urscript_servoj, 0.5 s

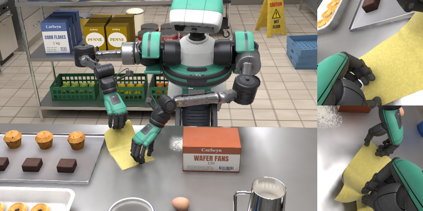R joints 74 88 -56 122 95 -70 -2, 429 -302 78, -11 -9 -99, 80 58 -15, 0, tips 14 39 125, 21 52 126, 3 49 126, -13 47 122, -28 49 109. L joints 90 -2 -82 67 68 -59 17, 545 -198 16, -1 1 -100, -61 79 2, 30, tips 15 -24 124, 21 -70 125, 4 -69 125, -12 -70 122, -28 -72 110. Torso joints 220. Camera 1702 -12 872, -87 -9 -48, -8 100 -4
servoj([1.2888, 1.5435, -0.9727, 2.1342, 1.6546, -1.2166, -0.0329]) # right
rq_move(255) # right
set_thumb([0.014, 0.039, 0.125]) # right
set_index([0.021, 0.052, 0.126]) # right
set_middle([0.003, 0.049, 0.126]) # right
set_ring([-0.013, 0.047, 0.122]) # right
set_little([-0.028, 0.049, 0.109]) # right
servoj([1.5663, -0.0303, -1.4233, 1.1628, 1.1930, -1.0374, 0.3051]) # left
rq_move(174) # left
set_thumb([0.015, -0.024, 0.124]) # left
set_index([0.021, -0.070, 0.125]) # left
set_middle([0.004, -0.069, 0.125]) # left
set_ring([-0.012, -0.070, 0.122]) # left
set_little([-0.028, -0.072, 0.110]) # left
set_torso([0.220])

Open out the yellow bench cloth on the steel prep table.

servoj([1.2888, 1.5424, -0.9726, 2.1333, 1.6543, -1.2172, -0.0330]) # right
rq_move(253) # right
set_thumb([0.016, 0.053, 0.120]) # right
set_index([0.021, 0.042, 0.123]) # right
set_middle([0.004, 0.046, 0.124]) # right
servoj([1.5951, -0.0455, -1.4624, 1.1305, 1.2373, -1.0102, 0.3003]) # left
rq_move(213) # left
set_thumb([0.015, -0.031, 0.124]) # left
set_index([0.021, -0.061, 0.125]) # left
set_middle([0.004, -0.059, 0.125]) # left
set_ring([-0.012, -0.060, 0.122]) # left
set_little([-0.028, -0.061, 0.110]) # left
